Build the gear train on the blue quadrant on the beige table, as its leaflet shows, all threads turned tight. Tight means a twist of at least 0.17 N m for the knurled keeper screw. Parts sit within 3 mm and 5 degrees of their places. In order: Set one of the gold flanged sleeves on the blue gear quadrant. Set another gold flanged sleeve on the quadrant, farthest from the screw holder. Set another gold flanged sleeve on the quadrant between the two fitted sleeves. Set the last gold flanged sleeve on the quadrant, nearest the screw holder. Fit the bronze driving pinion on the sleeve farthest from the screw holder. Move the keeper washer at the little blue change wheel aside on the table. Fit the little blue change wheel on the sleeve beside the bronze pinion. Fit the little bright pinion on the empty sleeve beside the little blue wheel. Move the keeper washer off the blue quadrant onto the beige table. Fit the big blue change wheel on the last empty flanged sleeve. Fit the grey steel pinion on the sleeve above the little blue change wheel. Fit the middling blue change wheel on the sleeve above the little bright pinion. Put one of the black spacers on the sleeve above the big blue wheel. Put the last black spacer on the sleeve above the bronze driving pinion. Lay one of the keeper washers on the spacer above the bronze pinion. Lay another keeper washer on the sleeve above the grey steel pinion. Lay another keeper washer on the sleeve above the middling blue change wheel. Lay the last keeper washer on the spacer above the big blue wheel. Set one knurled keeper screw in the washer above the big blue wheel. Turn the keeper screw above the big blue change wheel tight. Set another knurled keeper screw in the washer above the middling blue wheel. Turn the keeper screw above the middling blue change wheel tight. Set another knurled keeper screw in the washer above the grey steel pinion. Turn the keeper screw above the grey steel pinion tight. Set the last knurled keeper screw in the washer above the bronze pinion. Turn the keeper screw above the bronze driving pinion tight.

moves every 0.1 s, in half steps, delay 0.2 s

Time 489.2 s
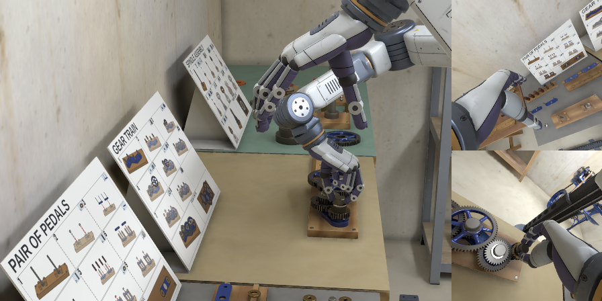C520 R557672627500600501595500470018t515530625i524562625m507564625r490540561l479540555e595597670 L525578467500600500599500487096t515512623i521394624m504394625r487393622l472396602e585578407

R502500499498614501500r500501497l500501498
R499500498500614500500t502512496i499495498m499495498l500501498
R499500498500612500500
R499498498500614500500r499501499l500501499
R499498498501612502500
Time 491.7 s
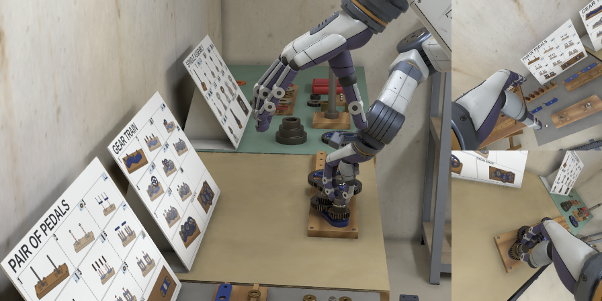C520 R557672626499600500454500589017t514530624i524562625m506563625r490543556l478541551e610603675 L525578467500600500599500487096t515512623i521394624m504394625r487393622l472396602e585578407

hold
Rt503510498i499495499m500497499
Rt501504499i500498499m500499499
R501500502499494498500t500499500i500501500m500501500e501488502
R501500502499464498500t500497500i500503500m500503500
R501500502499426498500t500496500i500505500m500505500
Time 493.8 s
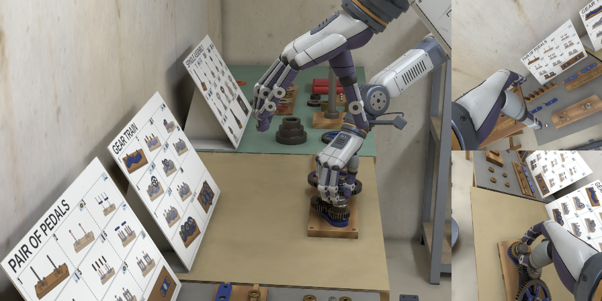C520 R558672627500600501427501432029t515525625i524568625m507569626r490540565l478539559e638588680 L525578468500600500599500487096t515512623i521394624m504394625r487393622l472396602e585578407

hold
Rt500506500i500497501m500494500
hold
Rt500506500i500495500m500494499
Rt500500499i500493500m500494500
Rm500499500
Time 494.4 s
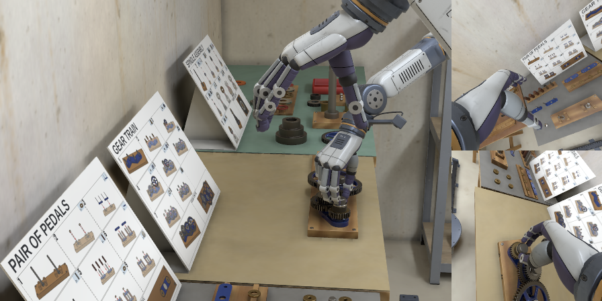C520 R558672627500600500429501430021t515529625i524566626m507565626r490540566l478539559e638589680 L525578468500600500599500487096t515512623i521394624m504394625r487393622l472396602e585578407

Rt501510497i499496498m499495497
Rt502524493i498491496m499490495r500500497l501500498
Rt503530489i497488495m499487494
R501500502498506501500t503524491i498489496m500489495r500500497l501501497
R500500500500526500500i498488496r500500497
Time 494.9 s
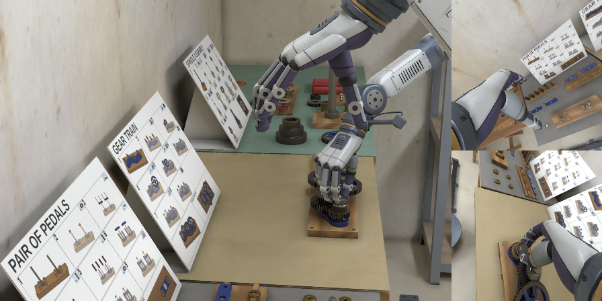C520 R558672627501600500429501430016t515531624i524563625m506562625r490540565l479539559e638589680 L525578467500600500599500487096t515512623i521394624m504394625r487393622l472396602e585578407

R500500500500548500500t503524492m499488495r500500497l500500498
R502500499500558500500t502524491m499487494r500500497l500500498
R502500499500562500500t503525490i497487495r500500497l500500498
R500500500500562500500t503526490i497486495m500486494l500501498
R500500500501560502500t504529487i497484494m499484492r500501498l500501498
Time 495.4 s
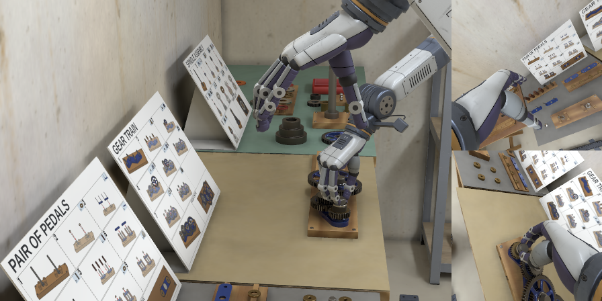C520 R558672627500600500413500450015t515532624i524563625m506563625r490540560l479540555e640588680 L525578467500600500599500487096t515512623i521394624m504394625r487393622l472396602e585578407

R500500500501554502500t504531486m499483492l500501498
R498498501501548502500r500501498
R498498501500544500500i497483494r499501499l500501499
R498500501500544500500
R498500501500544500500i497484494r500502499e466512500
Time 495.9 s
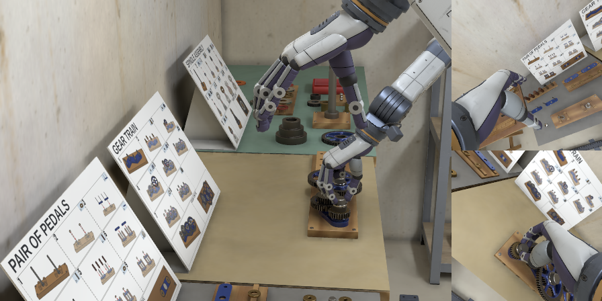C520 R558672627500600500400500495015t514532624i524563625m506563625r490541557l478541552e638589680 L525578467500600500599500487096t515512623i521394624m504394625r487393622l472396602e585578407

R498500501500542500500
R498500501500542500500t507531487
R498500501500544500500
R498500501500544500500t509531486
R498500501500542500500
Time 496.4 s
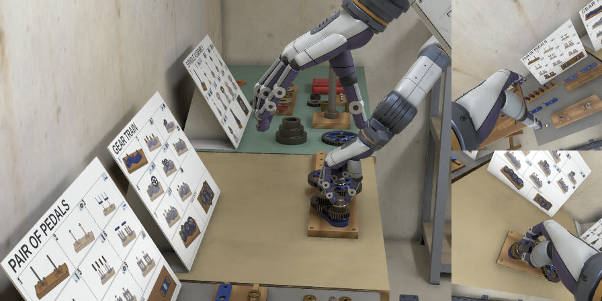C520 R558672626500600500405500531014t512532624i525562625m507563625r490543556l478542551e630593680 L525578467500600500599500487096t515512623i521394624m504394625r487393622l472396602e585577407

R498500501499542498500
R497500499499542498500e449516489
R497500499502544499500
R497500499502544499500t511532486i496485494
R498500501499544498500
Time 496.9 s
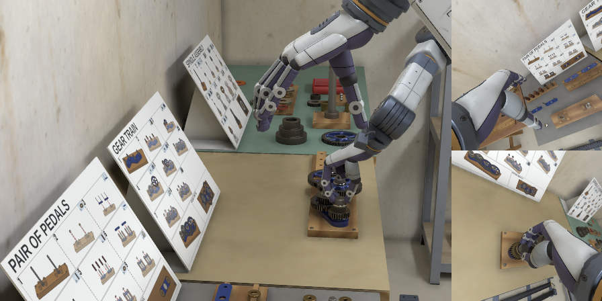C520 R558672626500600500422500562014t511532624i525561625m507563625r490543556l478542551e620598678 L525578468500600500599500487096t515512623i521394624m504394625r487393622l472396602e585578407

R498500501499542498500
R498500501500544500500t514532486
R498500501500538500500
R498500501500524500500
hold
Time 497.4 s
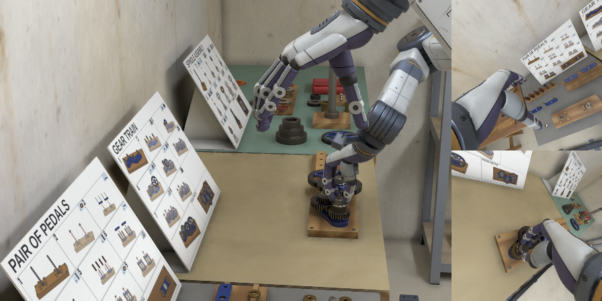C520 R558672626500600500448500586014t510532623i524561625m507563625r490543556l478542551e609603675 L525578467500600500599500487096t515512623i521394624m504394625r487393622l472396602e585578407

Rt517532485m498482491
hold
Rt515528489i497488496m499485493
Rt507512497i499495498m501494498
Rt500499500i500501500m501501500
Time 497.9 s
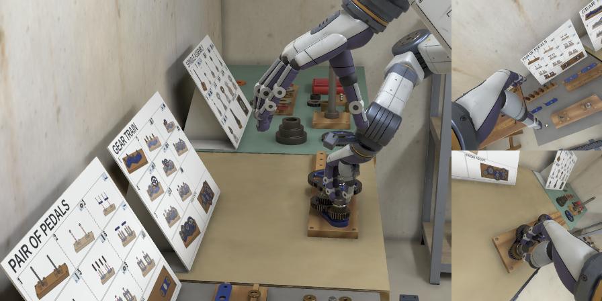C520 R558672626499600500457499590014t509532623i524561625m505562625r490543556l478542551e607604674 L525578468500600500599500487096t515512623i521394624m504394625r487393622l472396602e585578407

Rt500497500i500503500m501503500
Rt500496500i500505500m500505500
Rt503494500i500507500m500507500r500498504l501498502
Rt506495500i499505500m500504500l500499503
Rt505498501m500501500r500498507l500498505
R502500499499498498500l500499504
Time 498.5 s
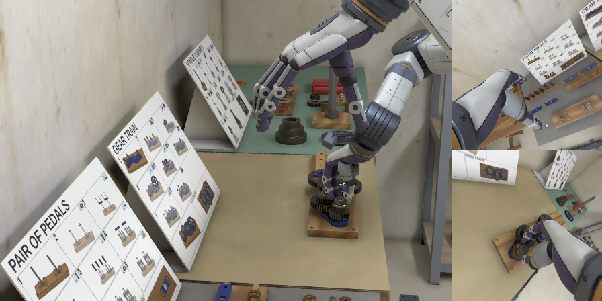C520 R557672626499600500458499591025t509527624i525566625m506568625r490542557l478541552e607604674 L525578468500600500599500487096t515512623i521394624m504394625r487393622l472396602e585578407

R503500501499464498500r500499504
R501500502500422500500l500500502
R503500503500392500500t501500500r500500502
R505498502500384500500l500500502
R505496502501414502500l501499502
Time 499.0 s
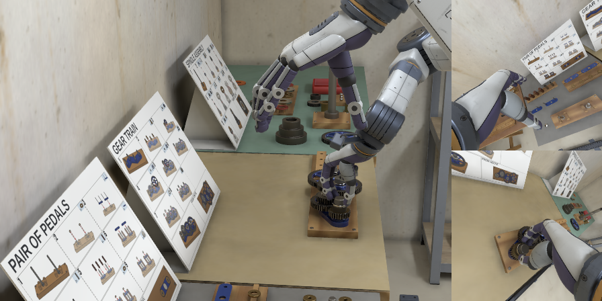C520 R557672626501600500438500579029t514525625i524569625m507569625r490540564l478540557e613601676 L524578467500600500599500487096t515512623i521394624m504394625r487393622l472396602e585578407

R503498501499456503500
R499500498
hold
hold
Rt500506500i500497501m500495500
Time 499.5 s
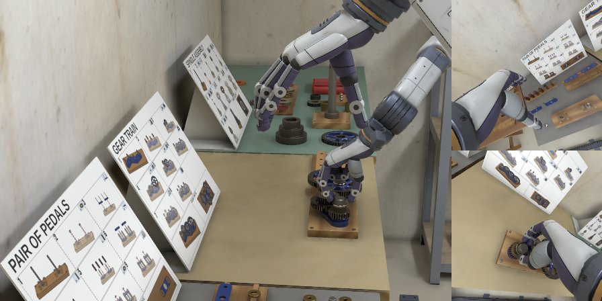C520 R558672627500600500405500532029t515524625i524569625m507569625r490540566l479539560e630593680 L525578468500600500599500487096t515512623i521394624m504394625r487393622l472396602e585578407

hold
Rt500506500i500495500m500495500
Rt500505500i500493500m500495500
Rt500500499m500495500
Rt501510497i499495498m500496498l500500499
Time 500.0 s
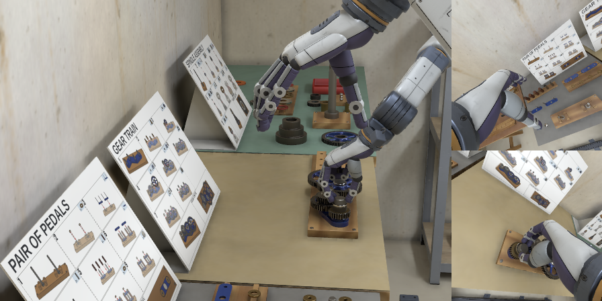C520 R558672627500600500405500532020t515529625i524566626m506564625r490540566l479539560e630593680 L525578468500600500599500487096t515512623i521394624m504394625r487393622l472396602e585578407

Rt502524491i498491496m499491495r500500497l500500498
Rt504535485i498485493m499486492l501500497
R500500500500506500500i498484494r500500497
R498498501500520500500m499486493r500500497l501501497
R497498499500532500500e464510496
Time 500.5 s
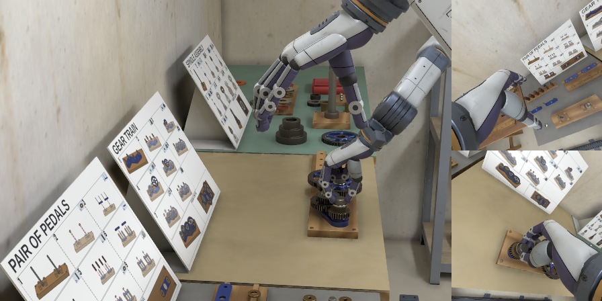C520 R558672627500600500405500533015t515532624i524563625m506562625r491540563l479539557e630593680 L525578468500600500599500487096t515512623i521394624m504394625r487393622l472396602e585578407

R497500499500538500500r500500497l500500498
R497498499500540500500r500500497l500500498
R497498499502540499500
R498500501502540499500
R498500501500540500500t511532486m500485493r499501498l500501498
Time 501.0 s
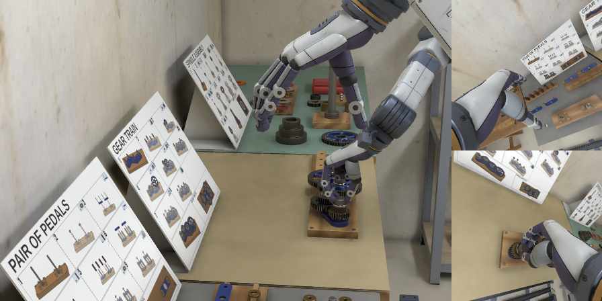C520 R558672626500600500418500557014t511533624i525562625m505562624r491540559l479539554e623596679 L525578467500600500599500487096t515512623i521394624m504394625r487393622l472396602e585578407

R498498501500540500500
R498498501500540500500
R498500501500540500500t515531486r500502499l500501499
R498500501500540500500e460512485
R497500499500534500500t518531486i496486494
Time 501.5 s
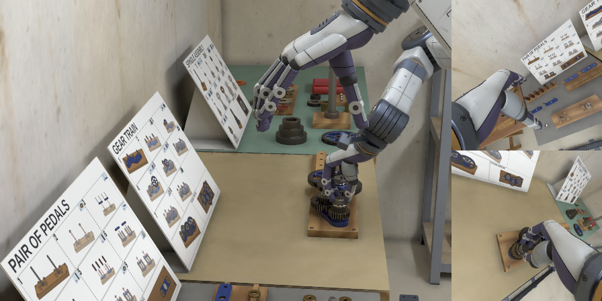C520 R558672626500600500441500581012t507534623i525560625m505562625r490541557l479541551e613601676 L525578468500600500599500487096t515512623i521394624m504394625r487393622l472396602e585578407

hold
R497498499500508500500t519531486i496485494
hold
Rt521531486i496484494
Rt516527489i496486495m500489495
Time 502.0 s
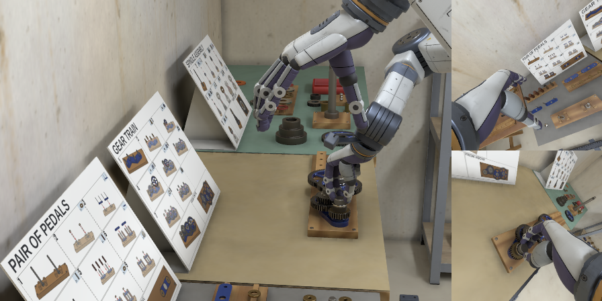C520 R558672626500600500457500590011t506534623i525561625m505561624r490542556l478541551e607603674 L525578468500600500599500487096t515512623i521394624m504394625r487393622l472396602e585577407

Rt508512497i498494498m500495498
Rt500499500i500501500m500501500
Rt500497500i500503500m500503500
Rt501496500i500504500m500505500
Rt505484501i501514500m500515500r500500503l500500502
R497500499499500498500t509473500i499520500m501522500r500499504l500499503
Rt507481501m501516501r500497504l501498506
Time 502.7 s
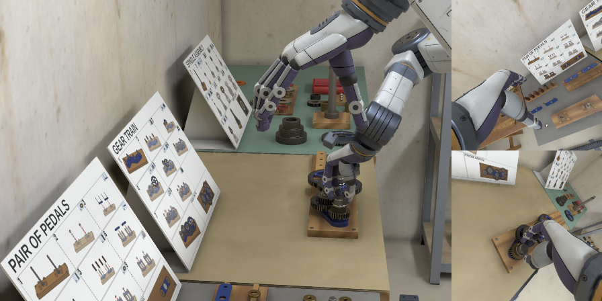C520 R558672626499600500457500591020t506530623i526565625m505565624r490542556l478541551e607603674 L525578468500600500599500487096t515512623i521394624m504394625r487393622l472396602e585577407

Rt504492500i498508500r500499505l500499504
Rr500499504l500500503
Rt501501500r500500504l500500502
hold
Rr500500502l500500501
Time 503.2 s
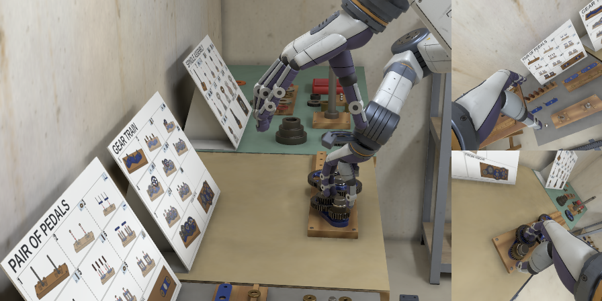C520 R557672626500600500458500591060t514509624i524584625m506584625r490540564l478540557e607603674 L525578468500600500599500487096t515512623i521394624m504394625r487393622l472396602e585577407

Rl500500501
R500498500
R500490500l501499501
R500476500
R502454499
R500432500
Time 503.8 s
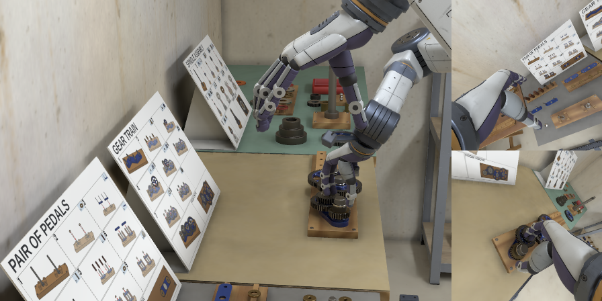C520 R557670626500600500457500591060t515509624i524584625m506584625r490540566l479539559e607603674 L525578468500600500599500487096t515512623i521394624m504394625r487393622l472396602e585577407

R500416500
R500412500
R500422500
R500436500e496470501
R500456500
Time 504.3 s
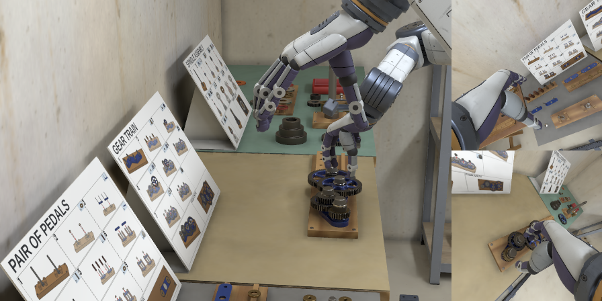C520 R557653626500600500457500591060t515509624i524584625m506584625r490540566l479539559e608598675 L525578468500600500599500487096t515512623i521394624m504394625r487393622l472396602e585577407

R500474500
R500490500
R498496501
R498498501
R500498500
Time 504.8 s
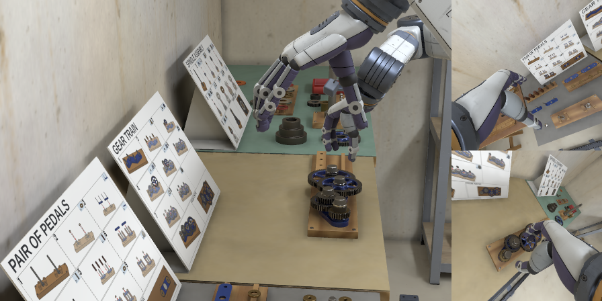C520 R558645626500600500457500590060t515509624i524584625m506584625r490540566l479539559e608593676 L525578468500600500599500487096t515512623i521394624m504394625r487393622l472396602e585578407

hold
hold
hold
hold
hold
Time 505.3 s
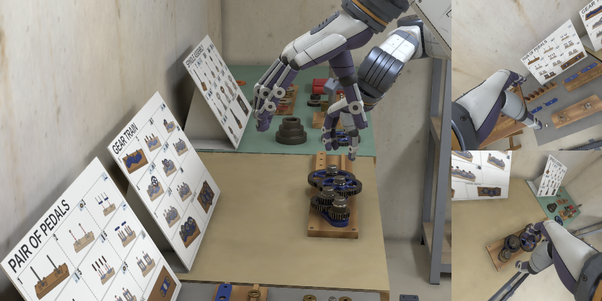C520 R557644626500600500457500591060t515509624i524584625m506584625r490540566l479539559e608593676 L525578468500600500599500487096t515512623i521394624m504394625r487393622l472396602e585578407

hold
hold
hold
hold
hold
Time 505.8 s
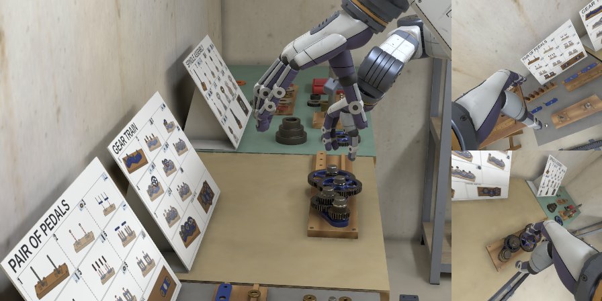C520 R557644626500600500457500591060t515509624i524584625m506584625r490540566l479539559e608593676 L525578468500600500599500487096t515512623i521394624m504394625r487393622l472396602e585578407

done
